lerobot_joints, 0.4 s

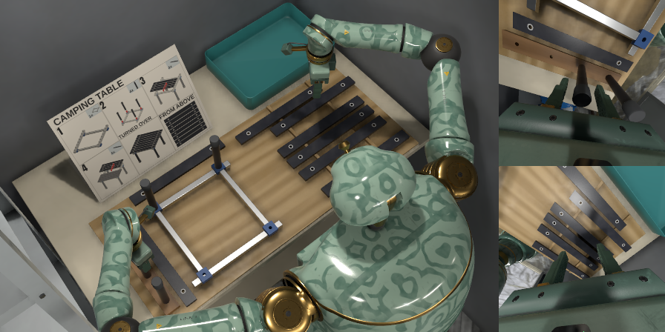R joints 118 45 -107 89 -109 106 -46, 531 -270 246, 0 0 -100, 81 -59 0, 55. L joints 119 67 -123 104 -112 90 -76, 453 389 141, 0 0 -100, -99 -12 0, 50. Torso joints 325. Base. Camera -181 475 1557, 41 -29 -86, -62 -79 -3
{"right_j1.pos": 117.8, "right_j2.pos": 44.7, "right_j3.pos": -107.5, "right_j4.pos": 88.7, "right_j5.pos": -108.9, "right_j6.pos": 105.8, "right_j7.pos": -45.8, "right_grip.pos": 50, "left_j1.pos": 118.7, "left_j2.pos": 67.3, "left_j3.pos": -123.2, "left_j4.pos": 104.1, "left_j5.pos": -111.6, "left_j6.pos": 89.6, "left_j7.pos": -75.5, "left_grip.pos": 46, "t1.pos": 325.3, "forward.pos": 0.0, "left.pos": 0.0, "turn_left.pos": 0.0}

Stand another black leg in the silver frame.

{"right_j1.pos": 119.3, "right_j2.pos": 44.6, "right_j3.pos": -109.6, "right_j4.pos": 89.0, "right_j5.pos": -106.9, "right_j6.pos": 103.9, "right_j7.pos": -79.3, "right_grip.pos": 50, "left_j1.pos": 122.0, "left_j2.pos": 67.5, "left_j3.pos": -122.6, "left_j4.pos": 104.4, "left_j5.pos": -111.4, "left_j6.pos": 94.1, "left_j7.pos": -77.4, "left_grip.pos": 14, "t1.pos": 325.4, "forward.pos": 0.0, "left.pos": 0.1, "turn_left.pos": 0.0}
